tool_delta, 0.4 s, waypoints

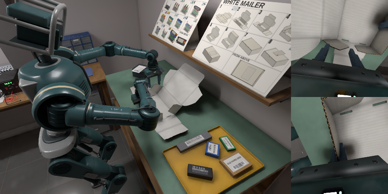R -79 687 794, -7 98 20, 92 -1 39, 3. L 15 612 940, 2 100 -1, -92 2 -39, 63. Base. Camera 703, -5 61 79, 100 8 0

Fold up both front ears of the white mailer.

R499499505501500501498 L501541501498500500494 B500500500
